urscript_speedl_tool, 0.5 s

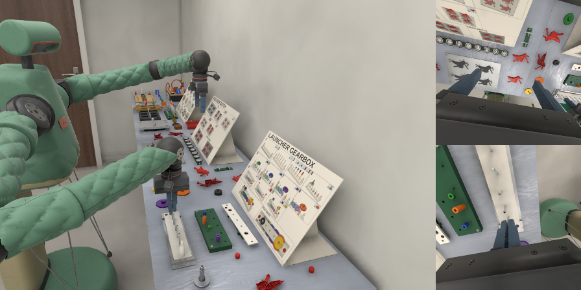R -139 548 795, 0 100 0, -95 0 -30, 3. L -74 313 1264, 0 100 0, 28 0 -96, 110. Base. Camera 613, 1 37 93, 100 -3 0

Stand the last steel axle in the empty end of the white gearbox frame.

speedl(in_tool([0.000, 0.000, 0.004, 0.00, 0.00, 0.00]), a=5) # right
rq_move(215) # right
speedl(in_tool([0.000, 0.000, 0.000, 0.00, 0.00, 0.00]), a=5) # left
rq_move(0) # left
set_base([0.000, 0.000, 0.000])
